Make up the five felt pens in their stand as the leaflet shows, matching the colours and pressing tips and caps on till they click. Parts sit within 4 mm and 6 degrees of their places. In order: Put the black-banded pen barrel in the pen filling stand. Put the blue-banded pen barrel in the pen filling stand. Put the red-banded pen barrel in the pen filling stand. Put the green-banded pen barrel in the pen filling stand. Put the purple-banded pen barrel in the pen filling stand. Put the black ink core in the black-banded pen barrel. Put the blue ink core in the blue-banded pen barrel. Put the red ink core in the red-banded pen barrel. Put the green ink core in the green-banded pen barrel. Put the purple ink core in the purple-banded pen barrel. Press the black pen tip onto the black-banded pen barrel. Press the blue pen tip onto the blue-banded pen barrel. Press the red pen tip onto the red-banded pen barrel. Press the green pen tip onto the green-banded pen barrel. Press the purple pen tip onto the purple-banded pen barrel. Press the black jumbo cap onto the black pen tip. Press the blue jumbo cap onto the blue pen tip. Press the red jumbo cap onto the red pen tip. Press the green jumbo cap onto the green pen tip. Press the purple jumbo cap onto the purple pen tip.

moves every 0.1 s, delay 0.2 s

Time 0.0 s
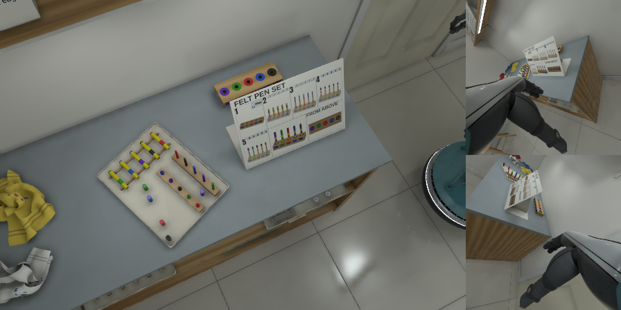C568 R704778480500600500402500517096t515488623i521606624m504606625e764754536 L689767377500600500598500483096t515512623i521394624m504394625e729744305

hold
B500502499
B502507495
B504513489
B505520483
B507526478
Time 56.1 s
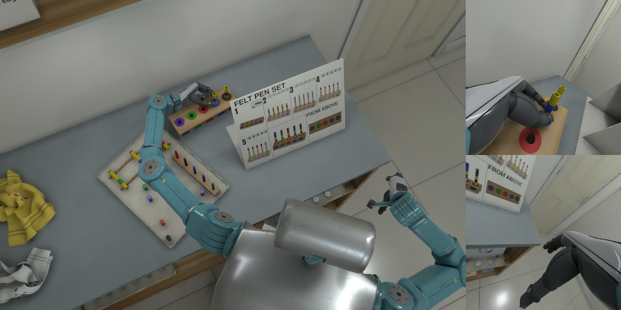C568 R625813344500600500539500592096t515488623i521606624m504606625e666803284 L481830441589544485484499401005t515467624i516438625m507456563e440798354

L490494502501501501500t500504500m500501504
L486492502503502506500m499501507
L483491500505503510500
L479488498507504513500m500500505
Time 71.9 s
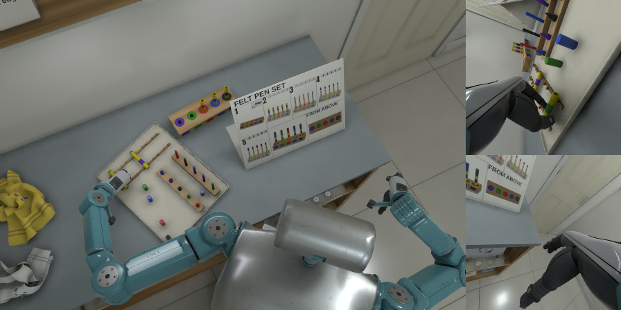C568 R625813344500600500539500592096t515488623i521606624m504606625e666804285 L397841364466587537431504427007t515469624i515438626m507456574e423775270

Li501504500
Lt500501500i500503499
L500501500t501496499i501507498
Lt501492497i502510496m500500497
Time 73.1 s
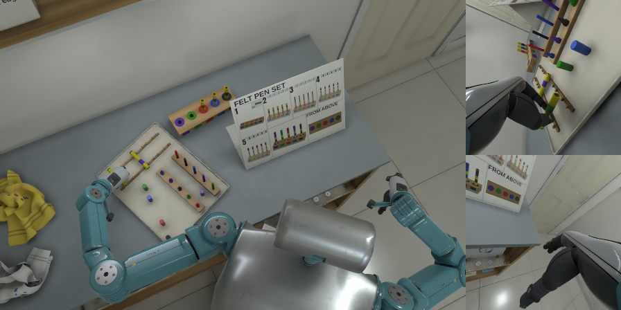C568 R625813344500600500539500592096t515488623i521606624m504606625e666804285 L399832365473591532434506426003t515468625i516443625m507456568e422768273

L523472527490496483500
L524476529490496483500m500500497
L526480530490496483500
L527482531491496483500e493503534
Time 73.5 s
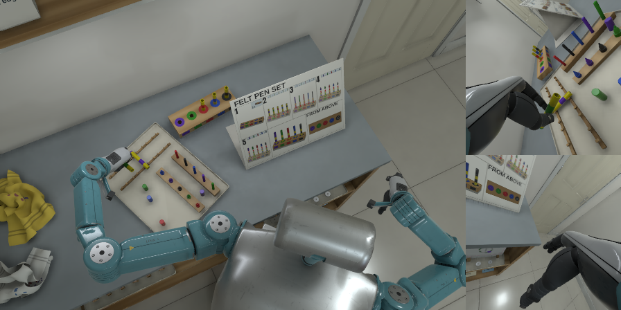C568 R625813344500600500539500592096t515488623i521606624m504606625e666804285 L408821374492598519439510421003t515467624i516443626m507456566e420760283

L528484532491496483500
L528486532490496484500
L528488532490496484500
L528490533491496483500
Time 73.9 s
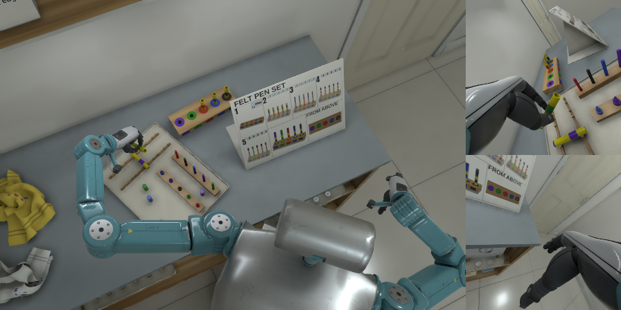C568 R625812344500600500539500592096t515488623i521606624m504606625e666804285 L420814387516599504447512416003t515467624i516443626m507456563e417759297

L529493533491496483500
L529495533490496483500
L529497533490496483500
L530499533491496483500
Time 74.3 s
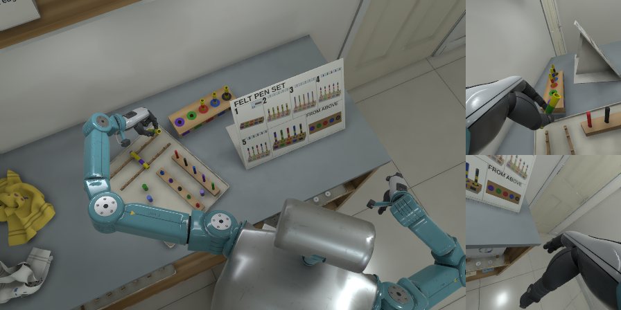C568 R625813344500600500539500592096t515488623i521606624m504606625e666804285 L433810401540591492455512412003t515467624i516443626m507456563e417762314

L530502533491496484500
L530505532490496484500
L529510532490496484500
L527516530491496484500
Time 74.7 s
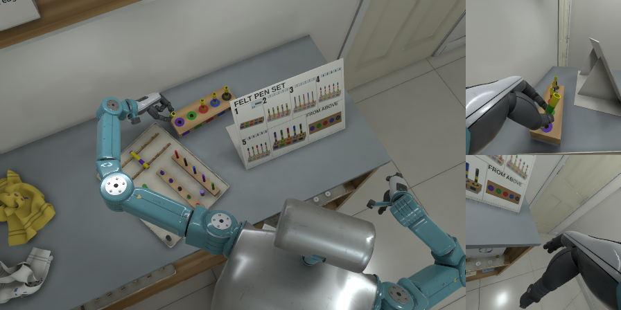C568 R625813344500600500539500592096t515488623i521606624m504606625e666804285 L448809416564574481463508407003t515467624i516443626m507456563e422771335

L522523524492496485500
L516526517492497487500t502490497i501509497m500499499
L508521509495498491500
L503514503497498495500
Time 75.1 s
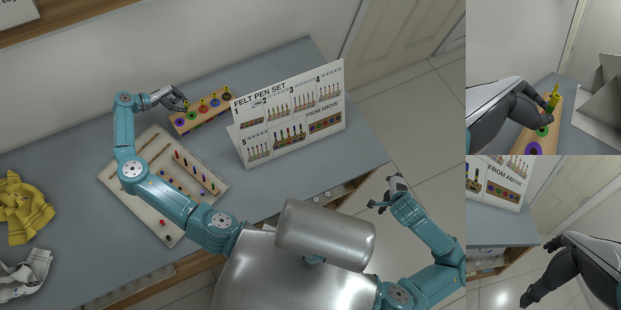C568 R625813344500600500539500592096t515488623i521606624m504606625e666804285 L458816426579557477469504405003t515467624i516443626m507456563e428779346

L500507501499499498500
L500503500e501507501
L500501500
hold
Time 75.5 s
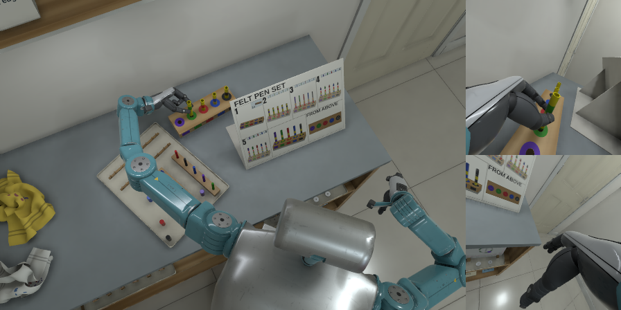C568 R625813344500600500539500592096t515488623i521606624m504606625e666804285 L459821427583550476471502404004t516467624i516443626m507455562e432784351

L500500500
hold
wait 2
L500502501499500499500
L500504501
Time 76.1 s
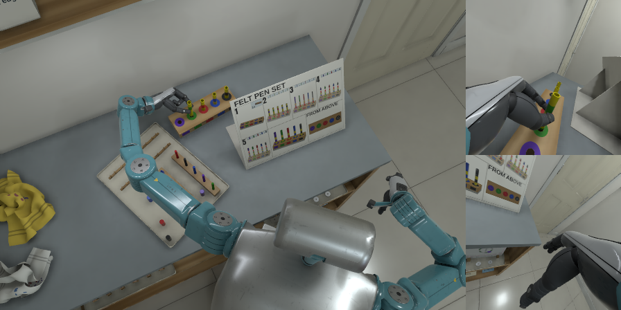C568 R625813344500600500539500592096t515488623i521606624m504606625e666804285 L459821427583551476471502404004t516467624i516443626m507455562e432785350

L500505501
L500505500
L500506500
L500505500
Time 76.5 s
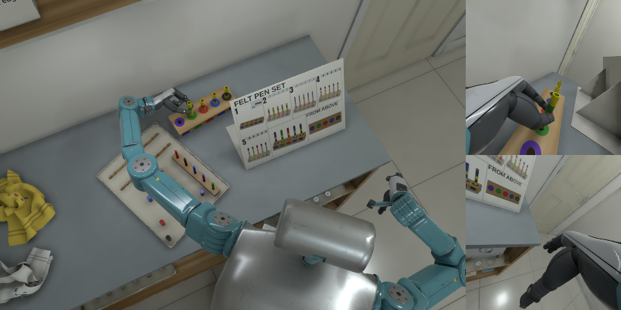C568 R625813344500600500539500592096t515488623i521606624m504606625e666804285 L459823428583550475471502404004t516467624i516443626m507455562e433786351

hold
hold
hold
L500507500
L500513500e505511502
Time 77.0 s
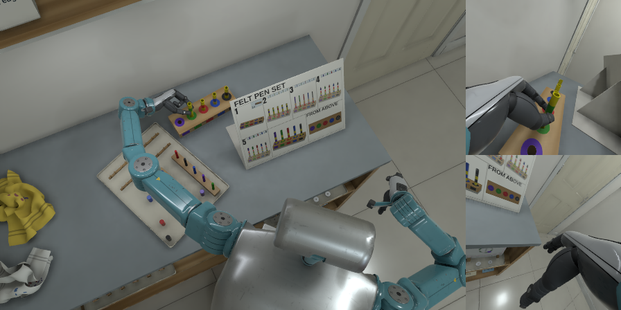C568 R625813344500600500539500592096t515488623i521606624m504606625e666804285 L459824428583550475471502404004t516467624i516443626m507455562e434787352

L500515500e507513502
L500512499t500493498i501506498e505510502
L500507500t500497499i500502499
Lt500501500i500499500
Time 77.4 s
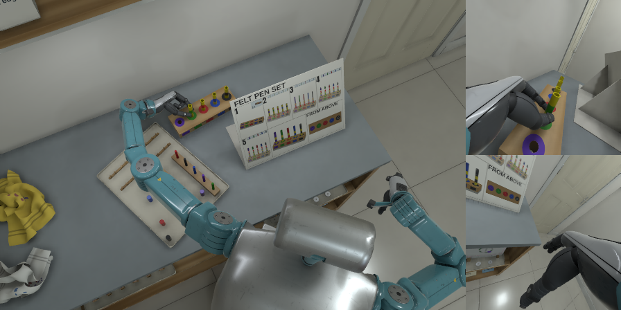C568 R625813344500600500539500592096t515488623i521606624m504606625e666804285 L459829428583550475471502404004t516467624i516443626m507455562e436791353

L500501500t500501500i500499500
Lt500502500i500498500
Lt500502500i500498500
L499500501t500506500i499493500m500500502
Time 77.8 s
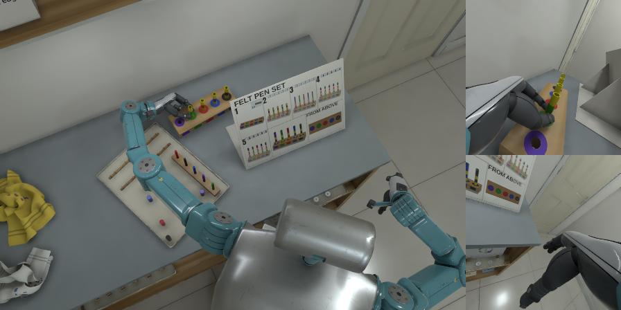C568 R625813344500600500539500592096t515488623i521606624m504606625e666804284 L459830427583550475471502404006t516469624i516441626m507455562e437792353

L495497502501500501500t500504500
L490493503501500502500t500502500m500501507
L485490502503501506500m500503506
L482487501506503511500t500499500m499501507
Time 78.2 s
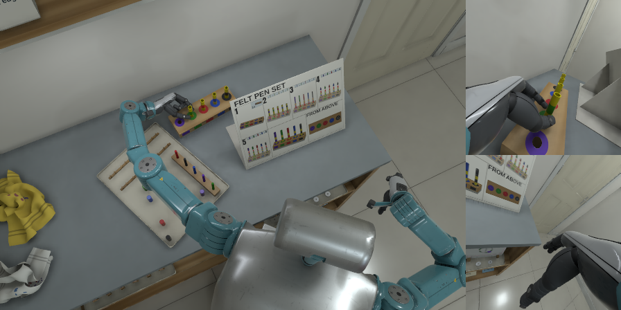C568 R625813344500600500539500592096t515488623i521606624m504606625e666804284 L458830428583550476471502404013t515473624i515436626m507455564e437792354

L478486497509504515500m499499504
L475485492510504516500m499499504e480486482
L474486487510503517500m500500502
L476488484510504517500m500500502
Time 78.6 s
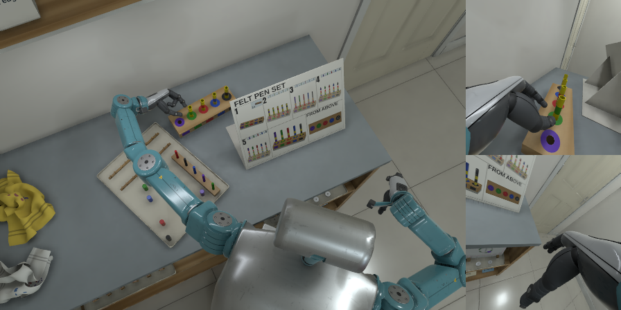C568 R625813344500600500539500592096t515488623i521606624m504606625e666804284 L450826428574563478467505406013t515473624i515433626m506457571e437787355

L478489481510504517500
L480491479510504516500m500500501
L481493476510504516500
L482495475510504516500e488460466
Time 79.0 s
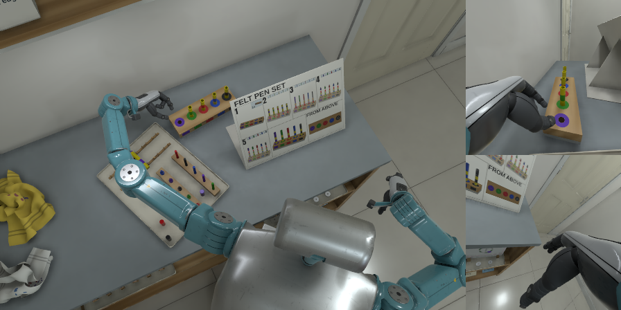C568 R625813344500600500539500592096t515488623i521606624m504606625e666804285 L439821422554583485460510409013t515473624i515433626m506456573e426778342

L483497474510504517500e490468465
L484498473510504516500e491478462
L484500472510504516500e492485461
L485501472510504516500e494489459
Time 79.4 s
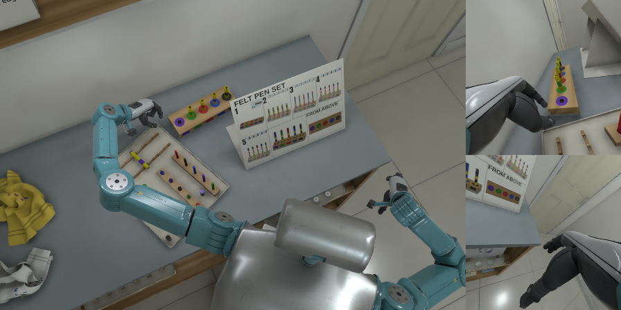C568 R625813344500600500539500592096t515488623i521606624m504606625e666804284 L431819412531595496452512413013t515473624i515433626m506457574e420762328

L486503472510504517500e495494459
L486505472510504517500e497496460
L487507472510504516500
L488510472509504516500
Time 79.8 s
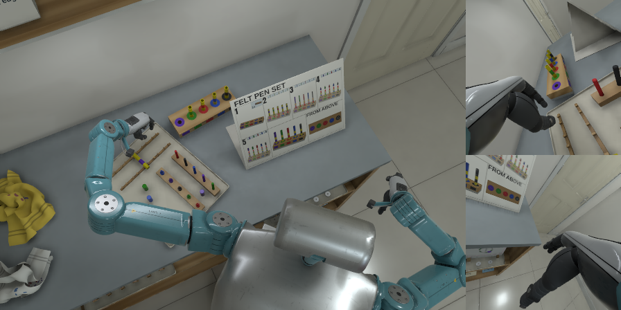C568 R625813344499600500539500592096t515488623i521606624m504606625e666804284 L423820400507599510444512418013t515473624i515433626m506457574e417757310

L490514474509504517500
L491517476510504517500
L493520481509503515500
L496521487508503513500
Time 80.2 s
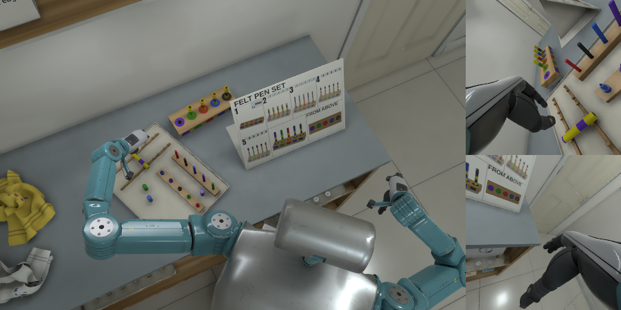C568 R625813344500600500539500592096t515488623i521606624m504606625e666804284 L417825388481595526436508424013t515473624i515433626m506457574e418755292

L499517493505502509500
L500510497503501505500
L500505499
L500503500
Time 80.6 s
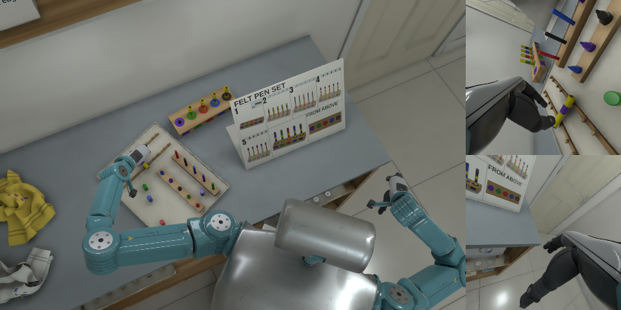C568 R625813344500600500539500592096t515488623i521606624m504606625e666804284 L415832383467587536432505426013t515473624i515433626m506457574e419756288

hold
hold
hold
hold
